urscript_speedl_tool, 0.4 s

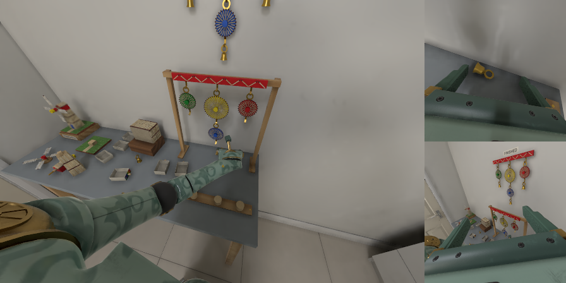R 213 -80 114, -54 8 84, 83 -9 55, 110. L 92 557 543, 6 56 83, 100 2 -9, 108. Base. Head 24 42. Camera 585, 0 67 74, 100 0 0

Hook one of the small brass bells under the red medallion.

speedl(in_tool([0.000, 0.000, 0.000, 0.00, 0.00, 0.00]), a=5) # right
rq_move(0) # right
speedl(in_tool([0.001, 0.001, 0.008, -0.01, 0.01, 0.01]), a=5) # left
rq_move(5) # left
set_base([0.000, 0.000, 0.000])
set_head([0.00, 0.00])
